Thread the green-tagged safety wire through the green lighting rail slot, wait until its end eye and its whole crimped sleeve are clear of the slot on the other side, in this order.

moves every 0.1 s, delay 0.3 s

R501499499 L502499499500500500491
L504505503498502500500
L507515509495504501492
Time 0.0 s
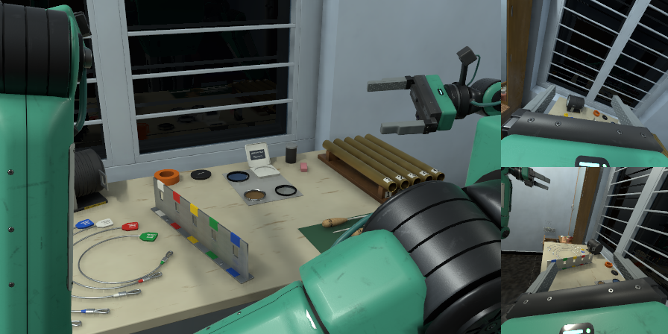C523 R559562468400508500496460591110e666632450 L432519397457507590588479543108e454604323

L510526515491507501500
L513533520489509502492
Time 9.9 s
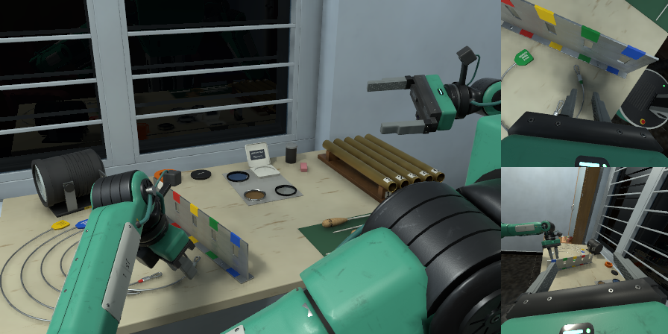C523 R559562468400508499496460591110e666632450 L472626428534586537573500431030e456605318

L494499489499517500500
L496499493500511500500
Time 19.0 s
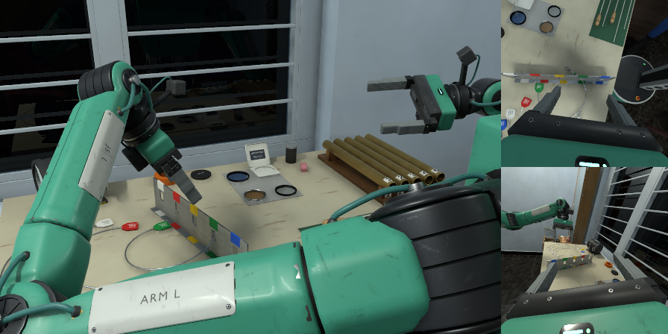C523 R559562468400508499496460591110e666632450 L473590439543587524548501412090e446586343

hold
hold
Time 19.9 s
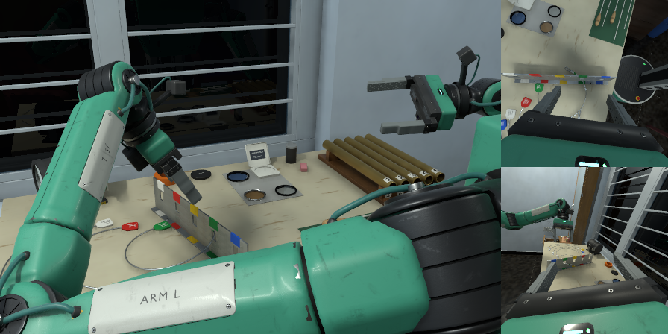C523 R559562468400508499496460591110e666632450 L473590439543587525548501412090e446586343

done
